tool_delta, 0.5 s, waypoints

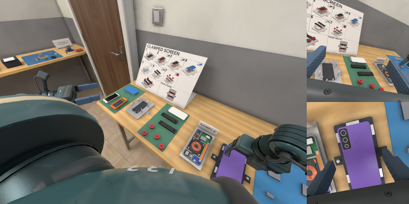R 328 417 147, 17 96 20, 77 0 -64, 85. L -234 263 345, 89 7 45, 46 -17 -87, 110. Base. Camera 513, 0 68 73, 100 0 0

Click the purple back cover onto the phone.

R515499474500529500500 L500500500 B500500500
